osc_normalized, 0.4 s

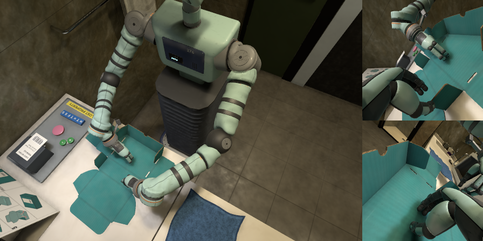R 501 -73 834, 0 1 -100, 26 97 1, 24, tips 14 21 103, 18 57 105, 3 58 105. L 603 53 899, 14 -12 -98, 4 99 -12, 23, tips 13 -22 104, 17 -57 105, 3 -58 105. Base. Camera 656 327 1757, -42 -26 -87, -50 87 -2

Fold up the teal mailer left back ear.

[0.000, 0.000, 0.000, 0.000, 0.000, 0.000, 0.31, 0.000, 0.000, 0.000, 0.000, 0.000, 0.000, 0.000, 0.000, 0.000, 0.009, 0.008, -0.171, 0.018, 0.000, -0.006, 0.66, 0.002, -0.024, 0.000, 0.006, 0.021, -0.001, 0.000, 0.024, -0.001, 0.000, 0.000, 0.000]
